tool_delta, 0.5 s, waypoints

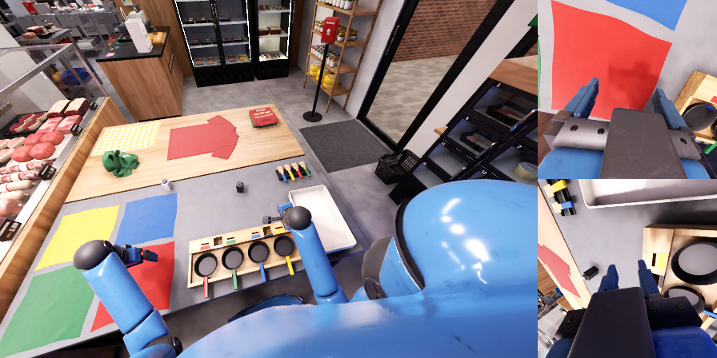R 58 690 375, -15 85 51, 31 53 -79, 36. L -483 718 188, -6 99 16, 93 0 36, 94. Base. Camera 820, 0 77 64, 100 0 0

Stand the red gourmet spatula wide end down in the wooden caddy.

R594429548511498570500 L501479494500504500500 B500500500
